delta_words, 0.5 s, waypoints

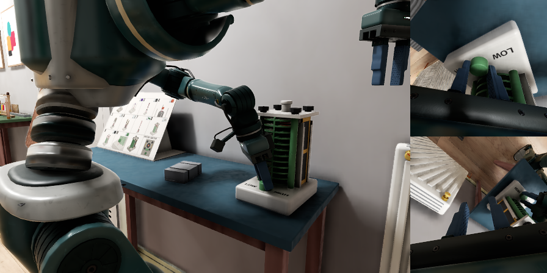R 356 -18 518, 0 100 0, -97 0 -25, 35. L 147 223 605, 34 94 2, -7 0 100, 30. Base. Camera 285, 0 18 98, 100 0 0

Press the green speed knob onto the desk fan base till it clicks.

R right 0 L down 16 tipaway 0 close 30 B500500500
